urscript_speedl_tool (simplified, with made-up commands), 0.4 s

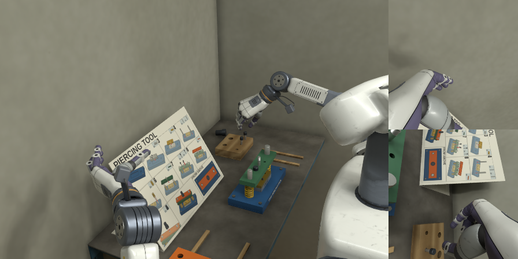R 156 662 1327, -18 89 42, -92 0 -39, 16, tips 15 25 125, 15 68 126, 6 44 74, -10 40 66, -21 39 59. L -193 436 772, 21 -13 97, 98 -2 -22, 96, tips 15 12 123, 21 -106 124, 4 -106 125, -13 -107 122, -28 -104 102. Base. Camera 1632, -3 45 89, 100 6 0

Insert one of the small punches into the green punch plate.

right: speedl(in_tool([-0.083, -0.035, 0.122, 0.03, -0.01, 0.05]), a=5)
right: rq_move(214)
right: set_thumb([0.000, 0.000, 0.000])
right: set_index([0.000, 0.000, 0.000])
right: set_middle([0.000, 0.000, 0.000])
right: set_ring([0.000, 0.000, 0.000])
right: set_little([0.000, 0.000, 0.000])
left: speedl(in_tool([0.000, 0.000, 0.000, 0.00, 0.00, 0.00]), a=5)
left: rq_move(0)
left: set_thumb([0.000, 0.000, 0.000])
left: set_index([0.000, 0.000, 0.000])
left: set_middle([0.000, 0.000, 0.000])
left: set_ring([0.000, 0.000, 0.000])
left: set_little([0.000, 0.000, 0.000])
set_base([0.000, 0.000, 0.000])
